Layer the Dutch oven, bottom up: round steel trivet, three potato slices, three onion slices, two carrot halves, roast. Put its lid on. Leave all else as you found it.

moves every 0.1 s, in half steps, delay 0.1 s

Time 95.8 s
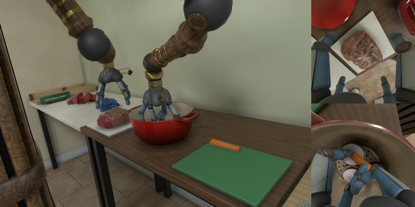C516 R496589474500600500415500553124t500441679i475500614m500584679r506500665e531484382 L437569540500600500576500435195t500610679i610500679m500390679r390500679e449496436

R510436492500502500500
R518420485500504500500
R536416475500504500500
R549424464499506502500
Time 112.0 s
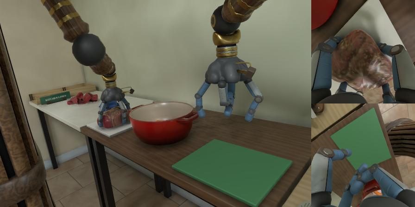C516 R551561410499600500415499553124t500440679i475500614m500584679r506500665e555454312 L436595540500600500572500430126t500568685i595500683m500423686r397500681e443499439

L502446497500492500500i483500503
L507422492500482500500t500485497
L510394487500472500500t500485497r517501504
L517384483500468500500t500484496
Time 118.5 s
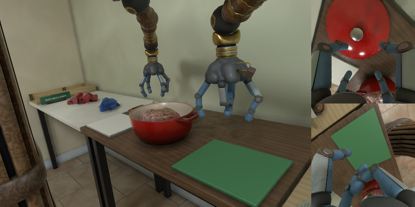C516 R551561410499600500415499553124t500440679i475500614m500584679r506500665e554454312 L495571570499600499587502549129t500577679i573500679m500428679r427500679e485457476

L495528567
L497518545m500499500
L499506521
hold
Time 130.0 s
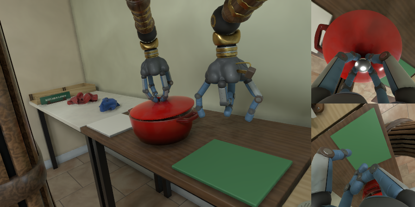C516 R551561410499600500415499553124t500440679i475500614m500584679r506500665e554454312 L500558484509600504587490549029t500523679i523500678m501475678r476500678e479442389

L486488496
L492494498498500503500
L497500501498500508500
L502504501497500510500
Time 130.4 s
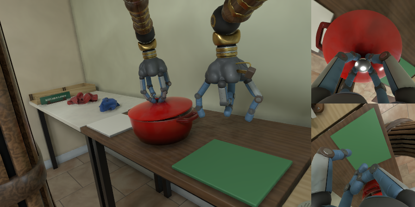C516 R551561410499600500415499553124t500440679i475500614m500584679r506500665e554454312 L498559483508600503587491549029t500523679i523500678m501475678r476500678e478443389

L503504502497500510500
L502502501496500507500
L498498499499500502500
hold
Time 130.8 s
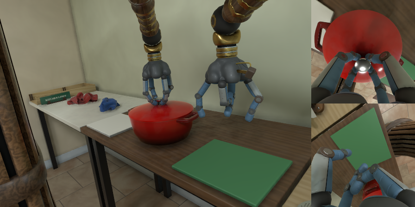C516 R551561410499600500415499553124t500440679i475500614m500584679r506500665e554454312 L499562484501600501587499549029t500523679i523500678m501475678r476500678e481443393

hold
L497498501
hold
L497486501
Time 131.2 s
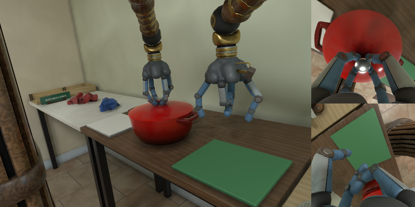C516 R551561410499600500415499553124t500440679i475500614m500584679r506500665e554454312 L499562484501600501587498549028t500523679i523500678m501475678r476500678e481443393

hold
hold
hold
L496486500
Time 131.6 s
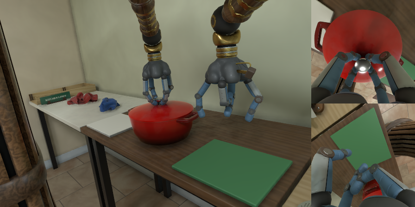C516 R551561410499600500415499553124t500440679i475500614m500584679r506500665e554454312 L499562484501600501587498549029t500523679i523500678m501475678r476500678e481443392

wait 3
Rt500504501i501500505m500494501r496500502 Lt500485492m499519490
Rt500502500i538500549m500473500r455500514 L497498501t500493497i491500496m500509496r510500496
Rt500496500i586500564m500480500r438500514 Lt500501500i500500501m500501500r501500500
Rt500488500i588500554m500491499r436500511 Li501500500m500499500r499500500
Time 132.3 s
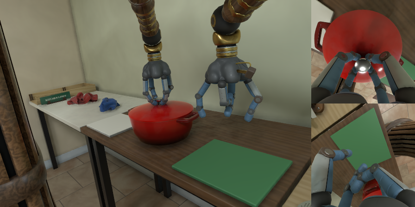C516 R551561410499600500415499553115t500443679i478500625m500578680r499500668e554454312 L499562484501600501587498549029t500523679i523500678m500475678r476500678e481443392

Rt500484500i568500523m500508500r450500503 Lt500502500i502500500m500499500r498500500
Rt500482500i542500504m500516500r465500500 Lt500501499i502500499m500498499r498500499
Rt500482500i528500501m500518500r474500499 Lt500503500i503500500m500497500r497500500
Rt500482500i525500500m500519499r478500499 Lt500510499i510500500m500490500r490501500
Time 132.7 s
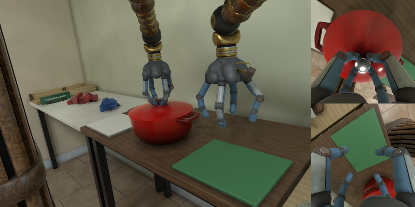C516 R551561410499600500415499553126t500427679i567500679m500572679r430500680e554454312 L499562484501600501587498549033t500526679i525500679m500473678r474499679e481443393

Rt500483500i521500500m500519500r480500500 Lt500514500i518500500m500482500r483501500
Rt500481500i520500500m500519500r481500500 Lt500517500i520500500m500476500r478501500
Rt500481500i519500500m500519500r482500500 Lt500517500i519500500m500480500r481500500
Rt500489500i514500499m500514499r486500499 Lt500517500i517500501m500483501r483500501
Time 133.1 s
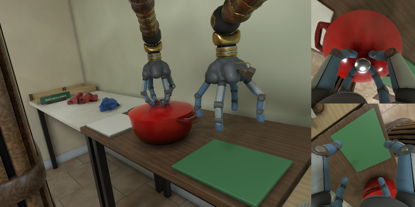C516 R551561410499600500415499553172t500404679i595500679m500596680r404500680e554454312 L499562484501600501587498549062t500539679i540500678m500458678r460500678e481443393

Rt500493500 Lt500518499i517500500m500484500r484500500
Rt500496500i503500500 Lt500518500i518500500m500483500r482500500
Rt500497499m500501500 Lt500518500i519500500m500482500r481500500
Rt500500499 Lt500518500i519500500m500481500r481500500
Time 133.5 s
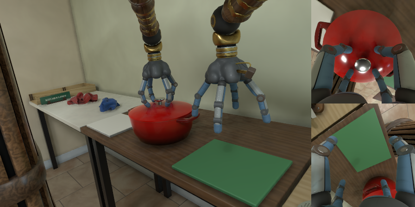C516 R551561410499600500415499553195t500390679i609500679m500609679r391500679e555454312 L499562484501600501587498549105t500561679i560500679m500437679r439500679e481443393

Rt500501500 Lt500518500i519500500m500481500r481500500
Lt500518500i519500500m500481500r481500500
Lt500518500i519500500m500481500r481500500
Lt500517500i519500500m500481500r481500500
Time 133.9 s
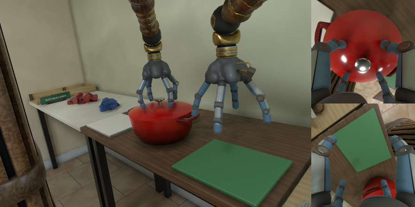C516 R551561410499600500415499553195t500390679i610500679m500610679r390500679e555454312 L499562484501600501587498549149t500583679i582500679m500414679r417500679e481443393

Lt500518500i519500500m500482500r482500500
Li516500499r485500499
Lt500508500
Lt500506500
